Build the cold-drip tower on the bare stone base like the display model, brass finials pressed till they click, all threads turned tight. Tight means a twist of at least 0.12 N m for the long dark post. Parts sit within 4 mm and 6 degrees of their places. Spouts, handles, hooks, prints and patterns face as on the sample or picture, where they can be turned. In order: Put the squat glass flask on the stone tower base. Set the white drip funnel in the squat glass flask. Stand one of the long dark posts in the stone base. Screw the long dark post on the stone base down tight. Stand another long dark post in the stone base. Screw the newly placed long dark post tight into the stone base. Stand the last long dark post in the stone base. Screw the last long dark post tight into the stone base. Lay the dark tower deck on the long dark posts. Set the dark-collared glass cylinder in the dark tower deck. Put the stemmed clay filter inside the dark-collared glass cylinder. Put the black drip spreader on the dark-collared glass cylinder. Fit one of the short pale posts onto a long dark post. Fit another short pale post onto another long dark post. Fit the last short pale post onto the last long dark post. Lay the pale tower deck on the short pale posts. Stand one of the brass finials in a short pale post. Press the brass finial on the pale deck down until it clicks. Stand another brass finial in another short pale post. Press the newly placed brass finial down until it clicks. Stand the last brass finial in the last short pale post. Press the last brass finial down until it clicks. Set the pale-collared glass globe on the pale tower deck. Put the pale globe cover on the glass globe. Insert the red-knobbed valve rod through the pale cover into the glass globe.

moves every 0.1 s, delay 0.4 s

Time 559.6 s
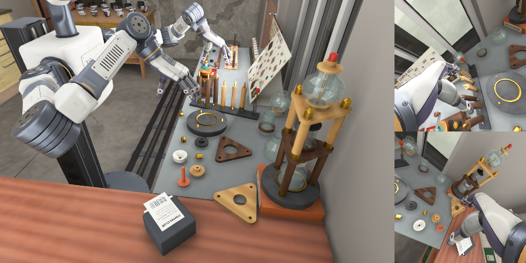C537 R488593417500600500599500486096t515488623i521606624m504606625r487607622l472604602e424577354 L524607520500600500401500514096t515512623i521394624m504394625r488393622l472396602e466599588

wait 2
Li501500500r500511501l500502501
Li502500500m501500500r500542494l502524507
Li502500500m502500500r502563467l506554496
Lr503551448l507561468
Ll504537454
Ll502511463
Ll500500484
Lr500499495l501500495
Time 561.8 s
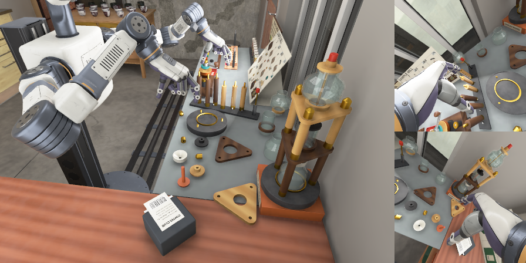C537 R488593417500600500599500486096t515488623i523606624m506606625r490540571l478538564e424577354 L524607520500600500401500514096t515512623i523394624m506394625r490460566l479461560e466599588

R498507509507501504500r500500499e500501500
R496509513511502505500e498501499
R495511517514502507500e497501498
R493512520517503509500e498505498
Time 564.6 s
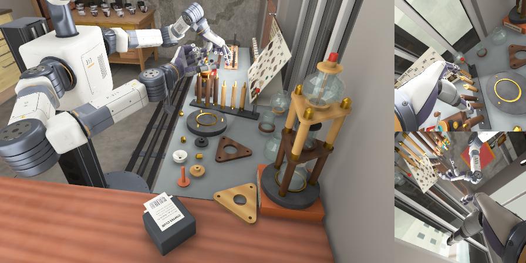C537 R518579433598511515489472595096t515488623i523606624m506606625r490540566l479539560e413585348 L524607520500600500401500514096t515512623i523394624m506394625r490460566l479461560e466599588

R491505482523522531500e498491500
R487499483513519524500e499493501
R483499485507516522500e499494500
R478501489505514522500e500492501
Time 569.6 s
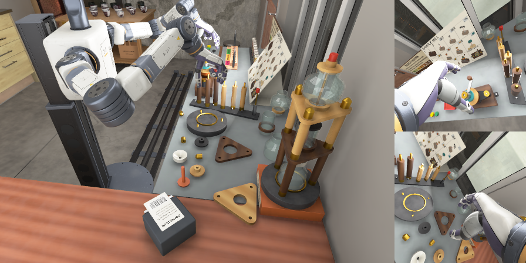C537 R520603456503600492592500540067t515506624i524587626m506590625r490540566l479539560e451580386 L516607575500600500400500492096t515512623i523394624m506394625r490460566l479461560e443599628

R553522489495501497500e520505522
R553524489495501497500m500501500e522505526
R553525489495501497500i500501500e521507528
R551527490495501497500e523510532
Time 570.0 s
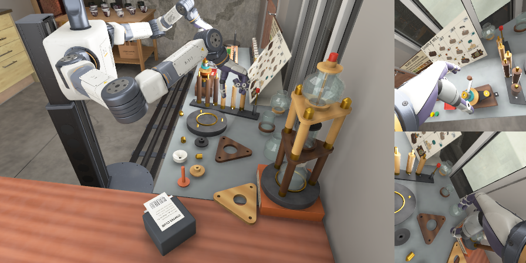C537 R545612450506599485592501540057t515513625i523584626m506585625r490540566l479539559e459582394 L516607575500600500400500492096t515512623i523394624m506394625r490460566l479461560e443599628

R550530490495501497500e523511536
R547534491495501497500
R542538492495501497500
R531538494495500497500
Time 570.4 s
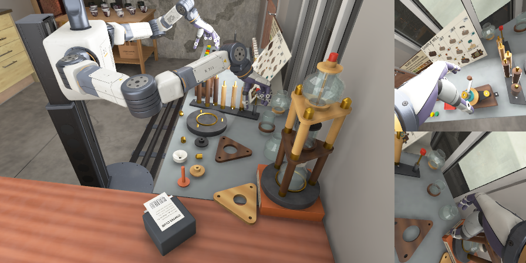C537 R565622445508597478592501538064t515508625i524587626m506586625r490540567l478539560e469585405 L516607575500600500400500492096t515512623i523394624m506394625r490460566l479461560e443599628

R520536496495500497500
R510527498
R504517500
R501508500
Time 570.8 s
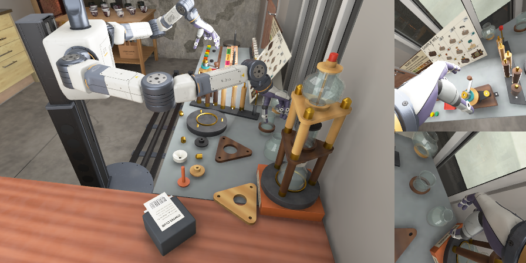C537 R581635442510595472593501537064t515508625i524587626m506586625r490540567l478539560e477591421 L516607575500600500400500492096t515512623i523394624m506394625r490460566l479461560e443599628

hold
hold
hold
R500503500
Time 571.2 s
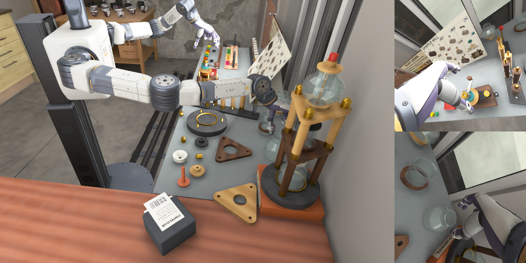C537 R585645441512594469593500538064t515508625i524587626m506586625r490540567l478539560e478595425 L516607575500600500400500492096t515512623i523394624m506394625r490460566l479461560e443599628

R500508500
R500514500499501500500
R500517500t500504500i500496500m500495500
R500516500
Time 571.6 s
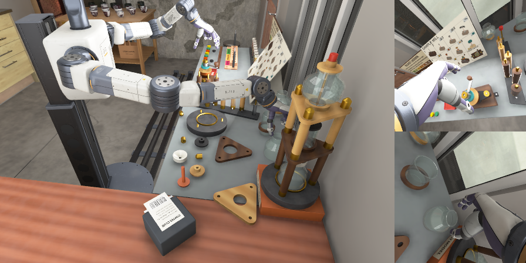C537 R585646441513594469593500538064t515508625i524587626m506586625r490540567l478539560e478595425 L516607575500600500400500492096t515512623i523394624m506394625r490460566l479461560e443599628

R500512500t500504500i500496500m500495500
R500506500t500504500i500495500m500495500
Rt500504500i500495500m500495500
Rt500504500i500495500m500495500
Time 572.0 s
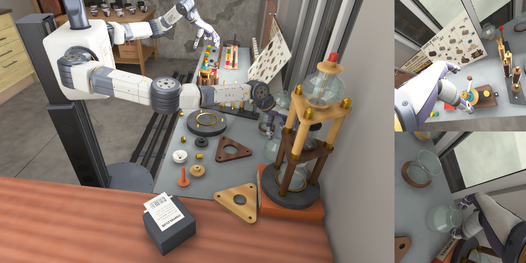C537 R585652441512594468593501537058t515510625i524584626m506582625r490540567l478539560e478598426 L516607575500600500400500492096t515512623i523394624m506394625r490460566l479461560e443599628

Rt500504500i500495500m500495500
Rt500504500i500494500m500495500
Rt500499500i500494500m501500500
Rt500504499i500499499m500498499r500500499l500500499
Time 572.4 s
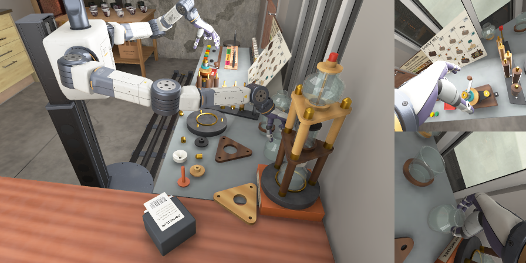C537 R585653441512594468593500537047t515514625i524578626m506576626r490540567l478539560e478599426 L516607575500600500400500492096t515512623i523394624m506394625r490460566l479461560e443599628

Rt500511498i499497499m500496498r500500497l500500498
Rt501517498i499495499m500493498l501500497
R500496500r500500497
R500489500t501515498i499492499m500492498r500500497l501501497
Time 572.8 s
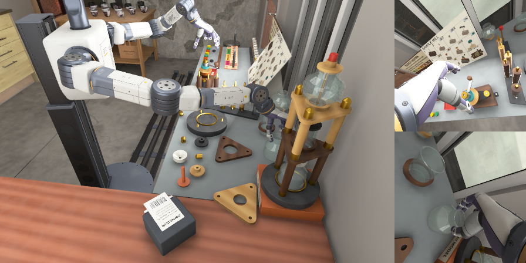C537 R585653441512594468593500537046t515514624i524575625m506575625r490540566l478539559e478599426 L516607575500600500400500492096t515512623i523394624m506394625r490460566l479461560e443599628

R495481505r500500497
R485474512r500500497l500500498e495484479
R474472520r500500497l500500498e489483470
R464475527e487485469
R459480532r500501497l500501498e488487474
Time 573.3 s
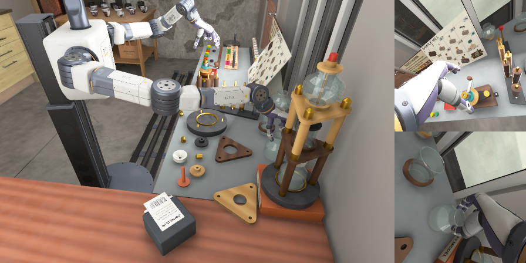C537 R584650441512594468593501537044t516516624i524575625m506575625r490540562l479540555e477598425 L516607575500600500400500492096t515512623i523394624m506394625r490460566l479461560e443599628

R456483535
R455487536
R456489535t500515498r499501499l500501498
R455491536
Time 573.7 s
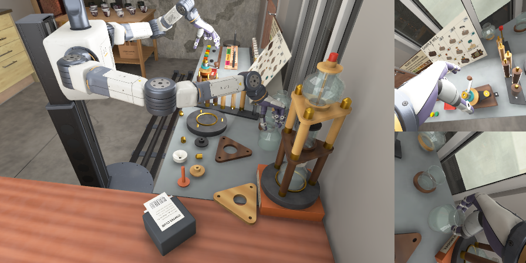C537 R572640451513594468593500537044t516516624i524575625m506575625r490540559l479540553e473592414 L516607575500600500400500492096t515512623i523394624m506394625r490460566l479461560e443599628

R455492536
R454493537r500501499e501495501
R455494536e502495503
R454497536e504496507
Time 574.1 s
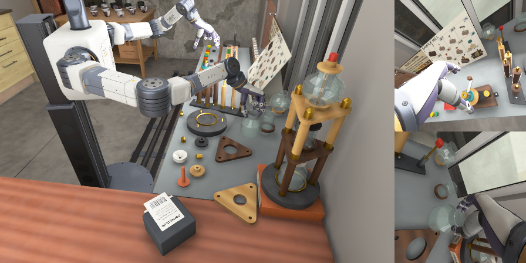C537 R556636464513594468593500537044t516516624i524575625m506575625r490541557l478541552e471589409 L516607575500600500400500492096t515512623i523394624m506394625r490460566l479461560e443599628

R455500536e507498513
R456502535e508498515
R459505534500499500500e509501518
R464509528e508503516
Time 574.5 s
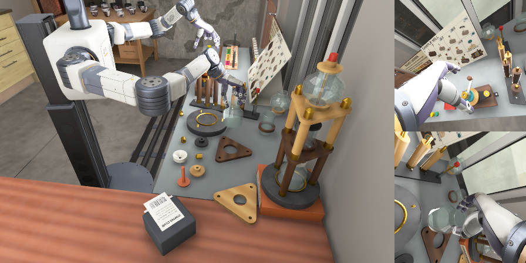C537 R538634478513594468593500537044t516516625i524575625m506575625r490542556l478542551e471588410 L516607575500600500400500492096t515512623i523394624m506394625r490460566l479461560e443599628

R473514521
R484515512
R494515505
R499510501
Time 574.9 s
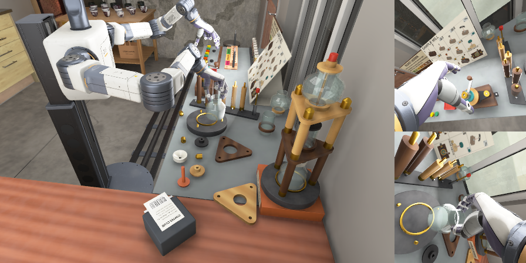C537 R521636492514594468593499537044t516516625i524575625m506575625r490542556l478542551e475588417 L516607575500600500400500492096t515512623i523394624m506394625r490460566l479461560e443599628

R500505500
hold
hold
hold
